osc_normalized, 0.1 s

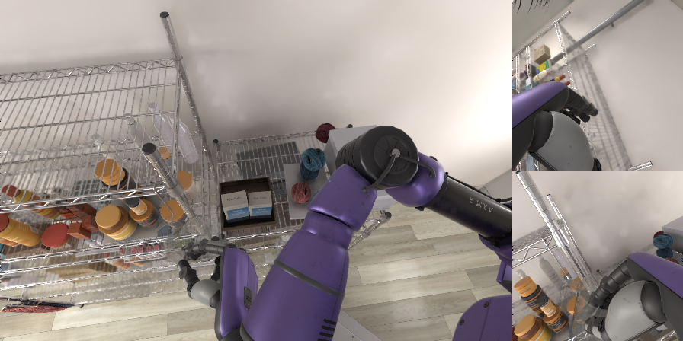R 750 125 272, 83 19 -53, 21 -98 -3, 3, tips 26 65 217, 41 94 219, 11 94 219, -18 75 98, -39 73 89. L 756 364 613, 37 -93 1, -91 -36 20, 168, tips 26 19 216, 37 -182 218, 7 -183 219, -22 -184 213, -49 -181 180. Camera 522 122 936, 33 -40 -85, -79 -61 -2

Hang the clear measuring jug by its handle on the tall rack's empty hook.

[0.000, 0.000, 0.000, 0.000, 0.000, 0.000, 0.90, 0.000, -0.011, 0.001, 0.000, 0.009, 0.000, 0.000, 0.011, 0.001, 0.000, 0.000, 0.000, 0.000, 0.000, 0.000, 0.000, 0.000, 0.000, 0.000, 0.000, 0.000, -1.00, 0.000, 0.000, 0.000, 0.000, 0.000, 0.000, 0.000, 0.000, 0.000, 0.000, 0.000, 0.000, 0.000, 0.000, 0.000]
